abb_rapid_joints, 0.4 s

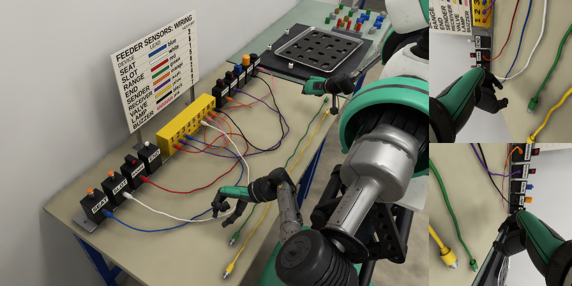R joints 21 90 -74 130 -17 -64 58, 325 -423 60, 20 -70 -68, 96 29 -3, 13, tips 15 27 124, 15 67 125, 7 43 74, -10 40 66, -21 39 60. L joints 12 78 -63 136 -13 -77 51, 320 334 64, 17 65 -74, -96 28 2, 13, tips 15 -27 124, 15 -67 125, 7 -43 74, -10 -40 66, -21 -39 60. Torso joints 385. Base. Camera 55 764 840, 40 -61 -69, -84 -55 -1
T_ROB_R: MoveAbsJ [20.6,90.1,-73.6,130.0,-16.8,-64.5,58.5], vmax, fine, tool0;
T_ROB_R: g_MoveTo 13.2;
T_ROB_R: Set_thumb [14.8,26.9,124.1];
T_ROB_R: Set_index [15.4,66.7,125.2];
T_ROB_R: Set_middle [6.5,43.4,73.9];
T_ROB_R: Set_ring [-10.3,40.3,66.2];
T_ROB_R: Set_little [-21.3,39.5,59.5];
T_ROB_L: MoveAbsJ [12.1,78.5,-62.7,136.0,-13.2,-76.6,51.4], vmax, fine, tool0;
T_ROB_L: g_MoveTo 13.0;
T_ROB_L: Set_thumb [14.8,-26.8,124.1];
T_ROB_L: Set_index [14.9,-66.8,125.3];
T_ROB_L: Set_middle [6.5,-43.0,73.9];
T_ROB_L: Set_ring [-9.9,-40.3,65.9];
T_ROB_L: Set_little [-21.5,-38.9,59.6];
Set_torso [384.7];
Set_base [0.0,0.0,0.0];

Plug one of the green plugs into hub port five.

T_ROB_R: MoveAbsJ [17.9,94.0,-76.3,127.6,-15.3,-68.9,73.1], vmax, fine, tool0;
T_ROB_R: g_MoveTo 12.9;
T_ROB_R: Set_thumb [14.9,26.7,124.1];
T_ROB_R: Set_index [15.3,66.5,125.2];
T_ROB_R: Set_middle [6.5,43.5,73.9];
T_ROB_R: Set_ring [-10.4,40.4,66.1];
T_ROB_R: Set_little [-21.7,39.3,58.8];
T_ROB_L: MoveAbsJ [8.4,68.3,-65.1,134.8,-18.8,-95.6,57.1], vmax, fine, tool0;
T_ROB_L: g_MoveTo 12.8;
T_ROB_L: Set_thumb [14.7,-26.9,124.1];
T_ROB_L: Set_index [14.8,-66.5,125.2];
T_ROB_L: Set_middle [6.4,-42.8,73.4];
T_ROB_L: Set_ring [-10.0,-40.2,66.0];
T_ROB_L: Set_little [-21.1,-39.0,59.4];
Set_base [-0.1,0.0,0.0];
